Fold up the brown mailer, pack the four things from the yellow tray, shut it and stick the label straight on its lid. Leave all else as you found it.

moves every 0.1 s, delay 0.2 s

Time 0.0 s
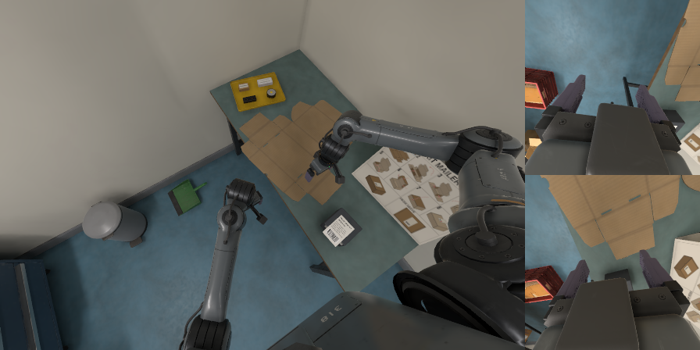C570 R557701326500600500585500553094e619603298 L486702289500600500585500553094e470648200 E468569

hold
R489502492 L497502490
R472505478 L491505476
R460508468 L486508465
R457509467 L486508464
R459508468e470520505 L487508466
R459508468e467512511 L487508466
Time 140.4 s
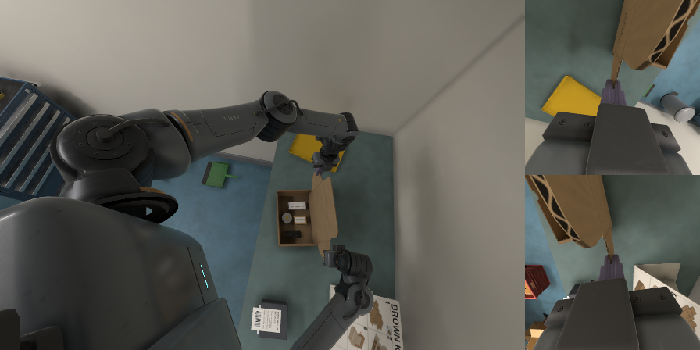C570 R563716248496599514600505493002e508651178 L561716333496599486401495488002e506606325 E566569

R487500505499528499500 L487499495500472499500
R487500506499529499500 L487499494500471498500
R487500508499529499500 L487500492500471498500
R488500509500530499500 L489500491500471499500
R489500510500530499500 L490500490500471499500
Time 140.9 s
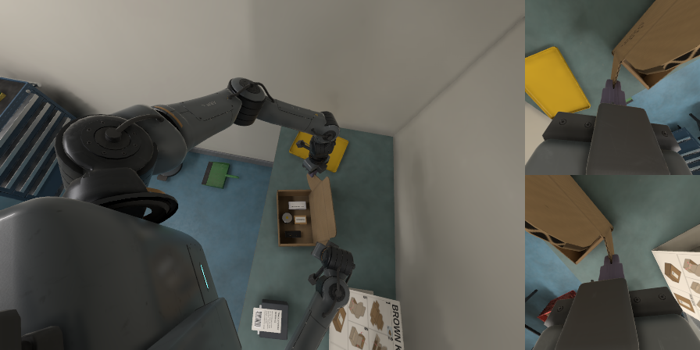C570 R556716251506599511583502445002e504652169 L554716331506599489420499440002e488610338 E566569

R490501511500529499500 L490500489500471498500
R491501512500529499500 L491501489499471498500e481506504
R492501512500529499500 L493501488499471498500e485506502
R493501513501528498500 L494501488499472497500
R492502513501527496500 L493502488498473495500
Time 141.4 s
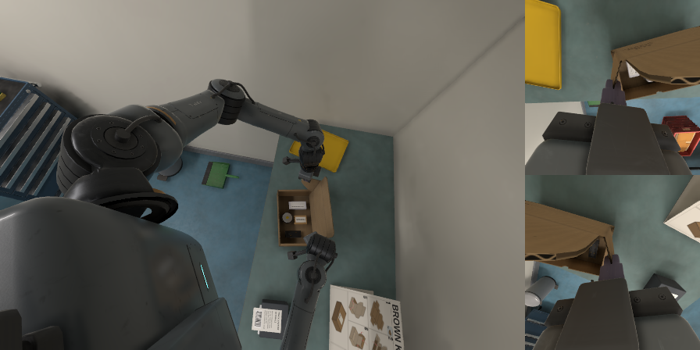C570 R550717256514599505540499408002e509652169 L548717325514599495464501407002e474614342 E566569

R490504512502524493500 L491504489498476492500
R488506510503520490500 L489506491498480489500
R486509507502513487500 L486509493498487486500
R484511504502506484500 L484512496498493483500
R482514501501502483500 L483514498499498482500
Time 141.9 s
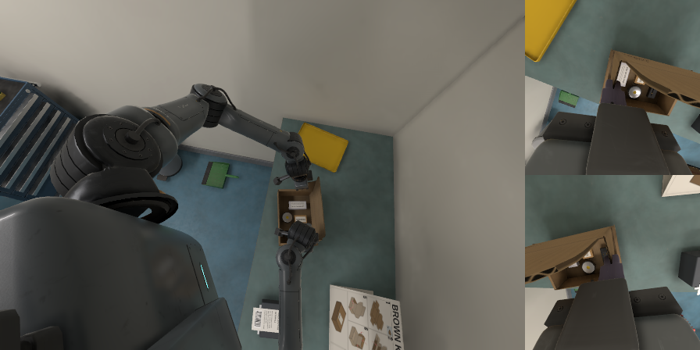C570 R545719262530595499495501400002e516650175 L544719319530596502509499400002e461619343 E566569

R482516500500500482500 L483516498500500481500
R483517499500500481500 L484517499500500481500
R486516499501500483500 L486515499501501484524e484508492
R493510500501500491500 L491509500501501491500e494505495
R498503500500500497500
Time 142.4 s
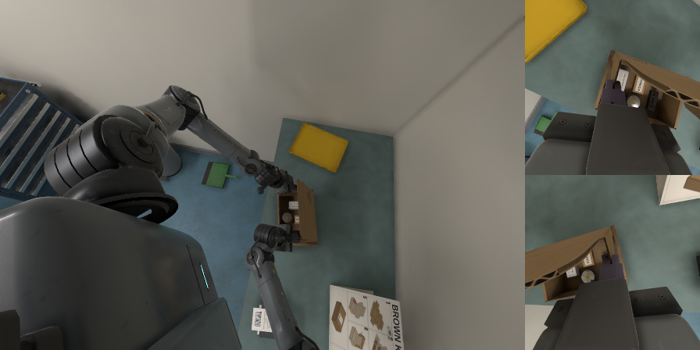C570 R536727262561579500493505400002e522646187 L535727318562579503512494401002e441621342 E566569

R500501500500500500500
hold
hold
hold
hold
